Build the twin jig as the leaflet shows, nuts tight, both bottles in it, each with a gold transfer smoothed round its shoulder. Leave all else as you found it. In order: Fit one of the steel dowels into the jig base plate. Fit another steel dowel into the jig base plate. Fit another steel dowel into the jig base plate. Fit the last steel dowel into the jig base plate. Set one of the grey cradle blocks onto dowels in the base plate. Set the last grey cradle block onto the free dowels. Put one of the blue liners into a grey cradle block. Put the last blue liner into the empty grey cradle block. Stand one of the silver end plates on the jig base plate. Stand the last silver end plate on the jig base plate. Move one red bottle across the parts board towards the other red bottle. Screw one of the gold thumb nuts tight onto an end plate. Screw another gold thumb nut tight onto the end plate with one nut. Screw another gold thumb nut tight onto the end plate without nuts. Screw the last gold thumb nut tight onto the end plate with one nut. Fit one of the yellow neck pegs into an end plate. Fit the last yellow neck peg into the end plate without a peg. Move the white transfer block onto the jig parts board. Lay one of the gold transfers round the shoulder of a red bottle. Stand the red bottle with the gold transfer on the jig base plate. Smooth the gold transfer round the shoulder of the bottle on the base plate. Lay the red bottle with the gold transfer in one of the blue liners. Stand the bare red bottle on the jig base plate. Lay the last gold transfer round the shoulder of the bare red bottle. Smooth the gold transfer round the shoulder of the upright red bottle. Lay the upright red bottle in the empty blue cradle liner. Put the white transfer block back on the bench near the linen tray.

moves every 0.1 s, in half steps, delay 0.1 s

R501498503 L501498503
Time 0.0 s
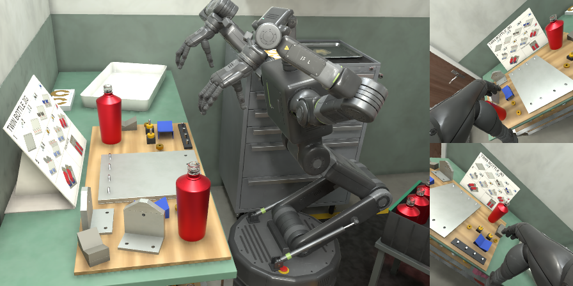C527 R490619630500600500403500477096t515488623i521606624m504606625r487607622l472604602e505590713 L512615525500600500597500523096t515512623i521394624m504394625r487393622l472396602e604601515

R503492503 L503490503
R505478504499500502500e494496494 L505476504499500502500e511476506
R507460505e490488492 L507460505e517452511
R509448503e495476492 L509446505e519436513
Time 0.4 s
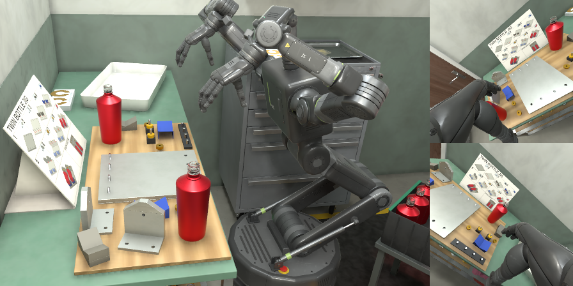C527 R490614630499600500403499477096t515488623i521606624m504606625r487607622l472604602e505588712 L513610525499600500597501523096t515512623i521394624m504394625r487393622l472396602e606596517

R505444504e501470492 L507442505e512432515
R501450503e505468493 L502448501e510436512
R499458502500500500500e505468498 L497458501e507444509
R499462502e505468498 L497460501e508448507
